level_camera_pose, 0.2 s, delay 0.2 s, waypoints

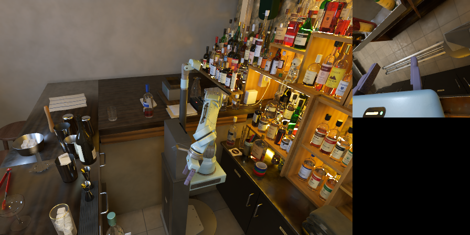R 63 682 683, -40 89 -24, -4 24 97, 72. Camera 1901, 2 50 87, 100 -3 0
R516671421460589476496524597072

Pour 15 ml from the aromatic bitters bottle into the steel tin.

R516661421
